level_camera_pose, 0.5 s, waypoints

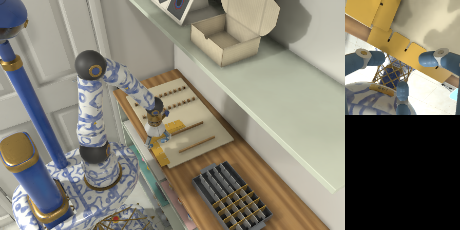R -94 1057 858, -4 99 10, 45 11 -89, 49, tips 0 -34 139, 28 16 137, -28 16 137. Base. Camera 1126, -1 72 70, 100 1 0
R476764465496599510545511411049t500500500i500500500m500500500 B500500500

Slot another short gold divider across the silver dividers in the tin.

R476766465496599510545511411057t500497500i504503501m496503501
